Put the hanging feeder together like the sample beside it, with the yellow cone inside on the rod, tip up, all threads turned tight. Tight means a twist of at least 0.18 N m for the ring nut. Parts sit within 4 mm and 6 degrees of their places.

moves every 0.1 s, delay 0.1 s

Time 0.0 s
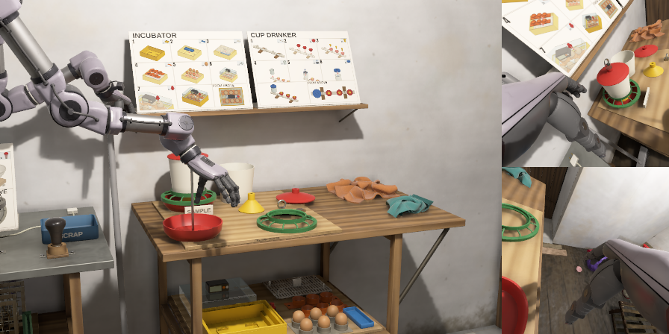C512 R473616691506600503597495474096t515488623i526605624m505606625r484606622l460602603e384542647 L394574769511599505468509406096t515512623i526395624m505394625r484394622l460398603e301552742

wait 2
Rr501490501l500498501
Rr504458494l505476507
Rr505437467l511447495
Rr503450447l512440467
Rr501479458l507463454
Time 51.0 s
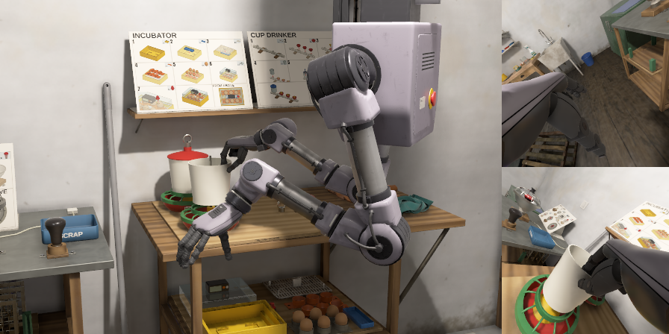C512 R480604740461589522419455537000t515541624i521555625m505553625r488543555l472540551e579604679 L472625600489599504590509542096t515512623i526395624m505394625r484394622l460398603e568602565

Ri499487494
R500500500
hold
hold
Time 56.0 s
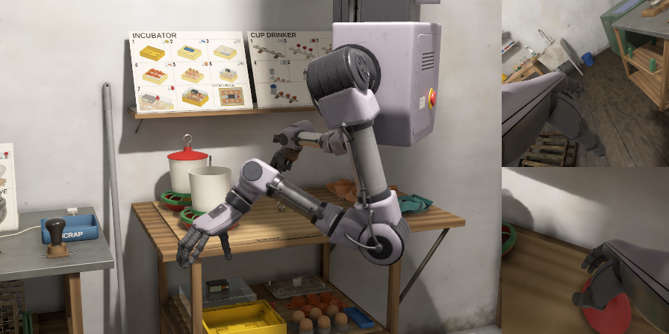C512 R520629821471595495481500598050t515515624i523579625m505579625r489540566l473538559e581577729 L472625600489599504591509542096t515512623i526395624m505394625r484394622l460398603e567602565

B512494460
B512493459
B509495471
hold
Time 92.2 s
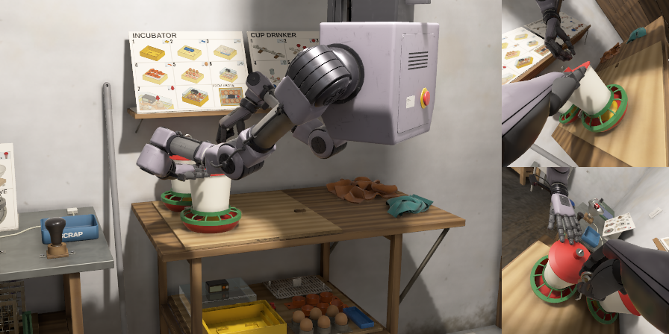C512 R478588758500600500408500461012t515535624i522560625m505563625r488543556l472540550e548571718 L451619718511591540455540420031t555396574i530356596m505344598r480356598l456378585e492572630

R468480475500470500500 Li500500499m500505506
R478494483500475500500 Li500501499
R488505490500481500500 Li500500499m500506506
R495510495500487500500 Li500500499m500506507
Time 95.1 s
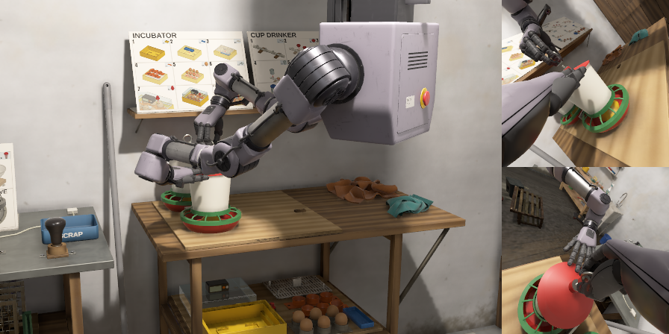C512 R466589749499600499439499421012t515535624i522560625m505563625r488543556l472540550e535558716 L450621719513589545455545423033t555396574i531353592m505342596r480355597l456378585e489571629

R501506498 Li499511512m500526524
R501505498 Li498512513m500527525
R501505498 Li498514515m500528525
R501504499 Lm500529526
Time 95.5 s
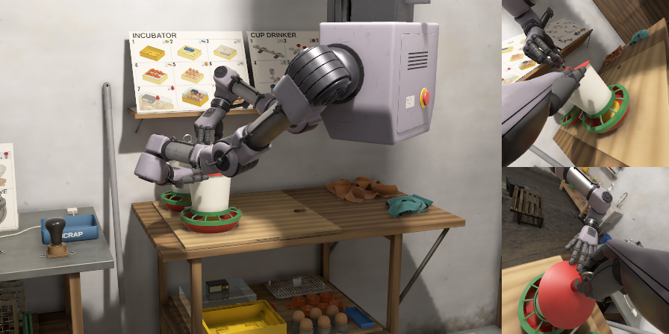C512 R466591749499600499439499421012t515535624i522560625m505563625r488543556l472540550e535559716 L450621719513588545455546423033t555396574i531354593m505342597r480355597l456378585e489571629

R501504499 L501518494i498514515m500530526
R501504499 Li498516516m500530526
R501504498
R501503498 Lm500531525
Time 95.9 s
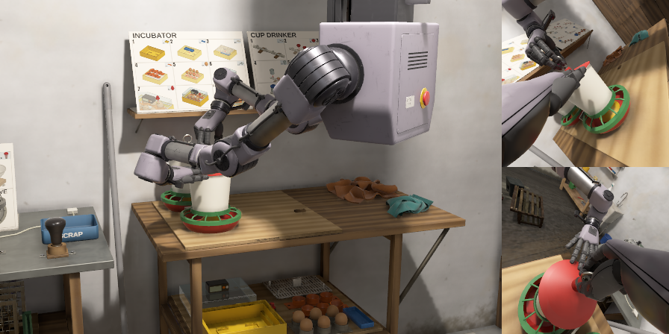C512 R466593749499600499439499421012t515535624i522560625m505563625r488543556l472540550e535559716 L450621719513588546455546424032t555396574i531355594m505343598r480356598l456378585e489570629

R501502499 Li498516516
Li498517516m500531525
R501501498 Lm500531525
Rt502520493i499490496 Lr500501501
Li498517515
R501501499
Li498517515r500499500
Li498518516
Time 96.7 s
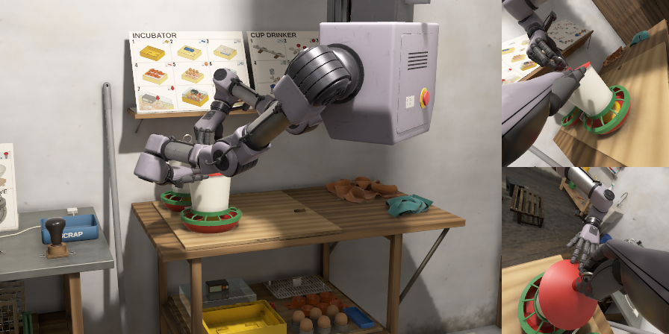C512 R466593749499600499439499421012t515534624i522560624m505562625r488543556l472540550e535559716 L450620719514588546455547424031t555396574i530356596m505345599r480357599l456378585e489570629

hold
R501501499500508500500 L501519493r500500499
R500501498500521500500
R500501498501536499500 Lr500499498
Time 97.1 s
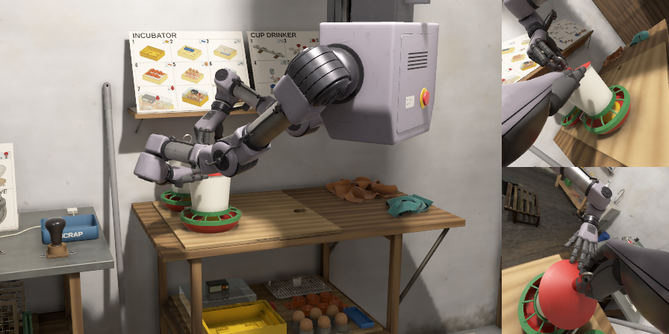C512 R466593749499600500429499430012t515534624i522560624m505562625r488543556l472540550e537564714 L450620719514588546455547424031t555396574i530356596m505345600r480356598l456378585e489570629

R499501498501549499500 Lr500499499
R499501498500556500500 Li498519517
R498501499500558500500
R498501499500559500500
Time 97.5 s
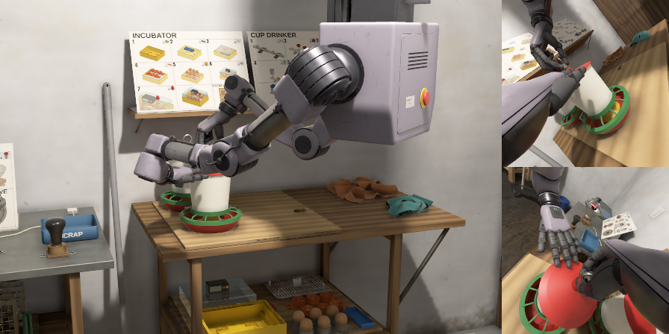C512 R465593748500600500401500489012t515534624i522560624m505562625r488543556l472540550e542576706 L450620719514588546455547424031t555396574i530356596m505345600r480355597l456378585e489570629

R499501500501558500500 L501519494
R500501501501558500500
R500501501501557500500
R501501501501557499500
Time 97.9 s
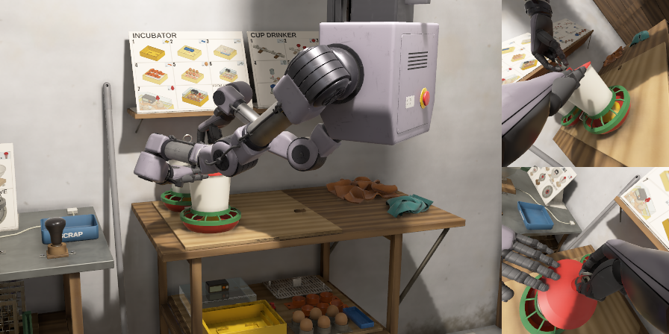C512 R464593748499600499427500569012t515534624i522559624m505562625r488543556l472540550e538581687 L450620719514588545455546423030t555396574i530356596m505345600r480355597l456378585e489570629

R502501501501557499500 Li498519517
R502501501501551499500 L502519494
R503501501501541499500
R503500501501526499500 Li498519517
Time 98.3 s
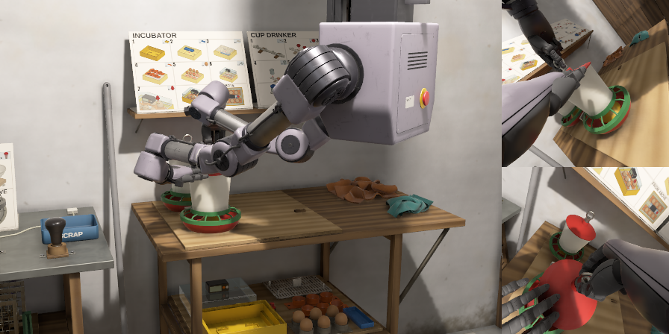C512 R464593749500600500497500600012t515533624i522559624m505562625r488543556l472540550e529574681 L450620719513588546455546424030t555396574i530357597m505345600r480355597l456378585e489570629

hold
R504501500500503500500
Li498518516
Rt502521492i499492497m500489495
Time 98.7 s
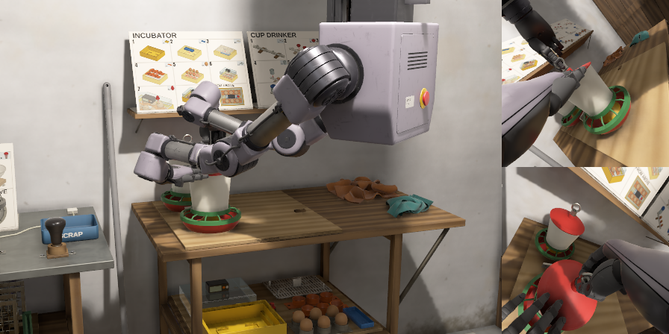C512 R464593749499600501513499599012t515533624i522559624m505561625r488543556l472540550e526570682 L450620719514588546455546424030t555396574i530357597m505346601r480355597l456378585e489571629

R502501499500500500500 L502519494i498518515
hold
Lm500530523
hold
hold
R502501499500500500500
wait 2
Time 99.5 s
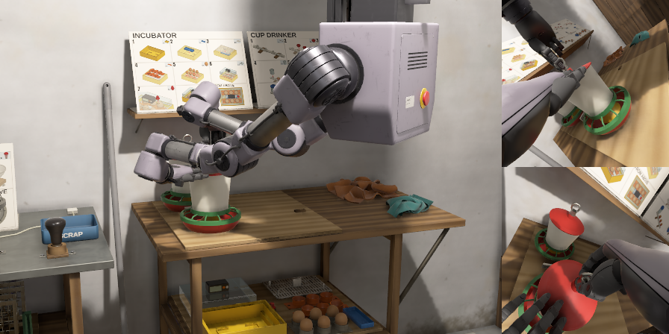C512 R464593749499600501514499599012t515533624i522559624m505562625r488543556l472540550e526570682 L450620719514588546455547424029t555396574i530358598m505346601r480355597l456378585e489571629

Li498516514
Rt501514495i500495498m500493497
R503501499499499499500t500503499i500499499m500498499
R503501500499498499500t500499500i500501500m500501500
R503501500499498499500
R503501499i500501500m500501500 Li498515514
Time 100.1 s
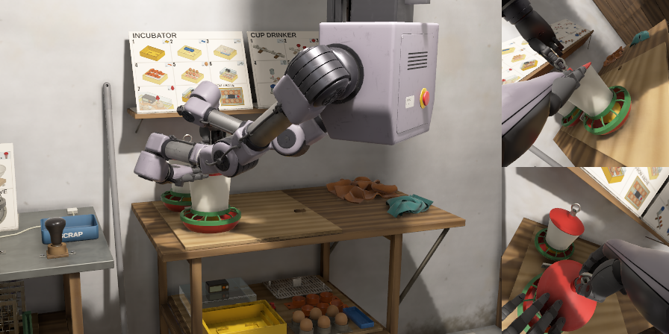C512 R464593750500600501513499599016t515530625i522560624m505562625r488543556l472540550e526570682 L450620719514588546455547424029t555396574i530358598m505346601r480355597l456378585e489571629

Rt500501499i500501500m500502500 Li498515513
R502501499499500500500t499498499i500504500m500504500
R502498501496500500500t499492499i501508501m500507500r500499504l500499503
R501495503494499501500t499489499i501511501m500508500r500497506l500499504 Li498515513
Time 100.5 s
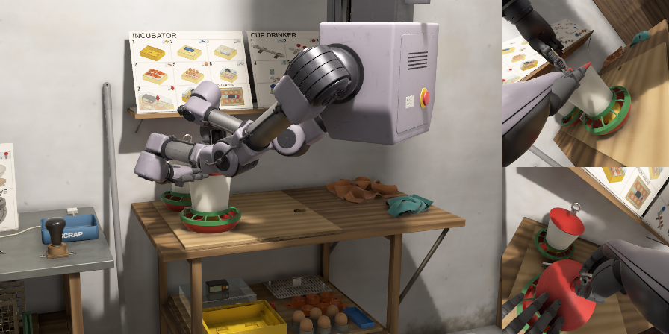C512 R465592750500600498513502599024t515527624i522565624m505567625r488542557l472540551e526570683 L450620719514588546455547424029t555396574i530358598m505346601r480355597l456378585e489571629

R498494506494498501500r500497507l500499504
R495495507494497501500t500497500i500504500r500499506l500499505 Li498514513
R493498510493496500500t500501501l500499504
R494500513494496500500l500499504
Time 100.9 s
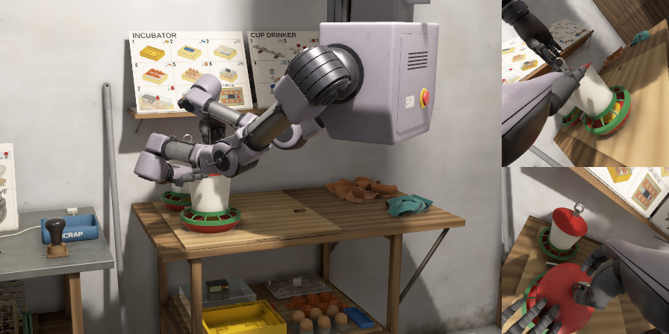C512 R463590753499600491510509599038t515519624i523572625m505572625r489540564l473538557e525567687 L450620719513588546455547424029t555396574i530357597m505346601r480355597l456378585e489571629

R498501514497495501500r500500501
R503502513499494501500t501504500i500500501r500500501 Li498514513
R509501511500494500500t502506499
R513501507500493500500t501507499
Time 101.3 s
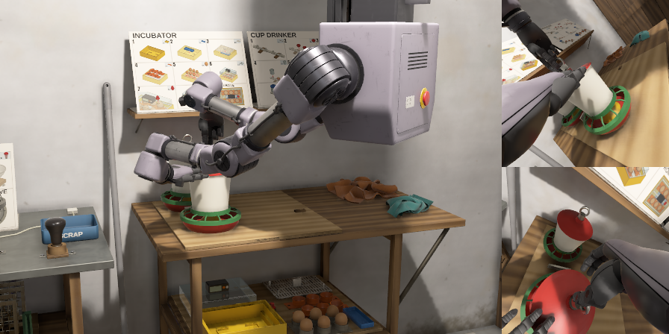C512 R462590759500599486501514599041t515516625i523573625m505572625r489540566l473538559e525563694 L450620719513588546455547424029t555396574i530357597m505346601r480355597l456378585e489571629

R515502501500492500500t500508499
R515502495500492500500t498504500
R513503489500491499500t497500500
R508504484500490499500
